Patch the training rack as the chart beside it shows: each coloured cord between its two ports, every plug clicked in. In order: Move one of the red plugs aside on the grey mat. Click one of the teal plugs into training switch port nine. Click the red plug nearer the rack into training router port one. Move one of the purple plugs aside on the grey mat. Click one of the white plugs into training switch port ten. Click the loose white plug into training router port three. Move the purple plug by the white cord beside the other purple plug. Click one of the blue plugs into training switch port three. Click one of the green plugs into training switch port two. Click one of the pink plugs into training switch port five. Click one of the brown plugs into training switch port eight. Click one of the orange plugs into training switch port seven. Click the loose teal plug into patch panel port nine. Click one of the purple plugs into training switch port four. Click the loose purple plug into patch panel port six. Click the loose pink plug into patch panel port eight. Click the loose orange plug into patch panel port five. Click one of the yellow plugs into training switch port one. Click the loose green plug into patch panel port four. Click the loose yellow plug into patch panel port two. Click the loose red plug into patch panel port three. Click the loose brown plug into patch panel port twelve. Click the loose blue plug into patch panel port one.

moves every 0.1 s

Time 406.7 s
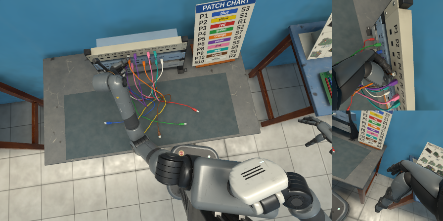C578 R675747274470595496494502600096t517487622i529606623m506607625r482607621e667715168 L457730361564524573547413487004t519464623i524445624m506443625r486457556e474752260

L500499499
hold
hold
hold
L500500501499500500500
L499500501498500501500
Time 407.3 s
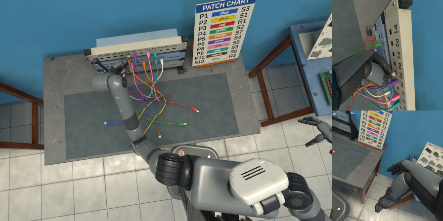C578 R675747274470595496494502600096t517487622i529606623m506607625r482607621e667715168 L457730361564524573548413487004t519464623i524445624m506443625r486457556e474752260

L499499502
L500500503
L500500504
L499500504
L499500505
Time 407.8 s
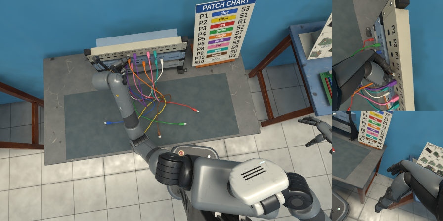C578 R676747274470595496494502600096t517487622i529606623m506607625r482607621e667715168 L457730362564526573548413488004t518464623i524445624m506443625r486457556e473751261

L500500506
L500499506t501489497i500505498m500508496
L500499506t502488496i500506498m500509495
Lt502486495m500510495
L501500505
